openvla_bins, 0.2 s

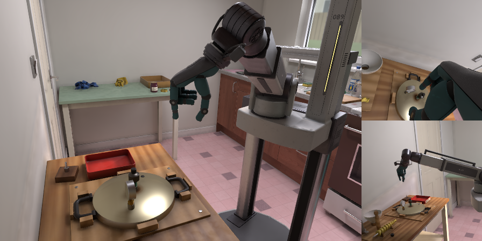R 12 -14 582, -3 94 35, -99 -6 9, 22, tips 15 17 122, 15 72 123, 6 37 87, -9 31 79, -18 32 71. Base. Camera 1413, 3 -94 -35

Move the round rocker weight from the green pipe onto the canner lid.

105 141 155 126 163 140 52 128 127 128 128 128 128 128 128 128 128 128 128 128 128 128 128 128 128
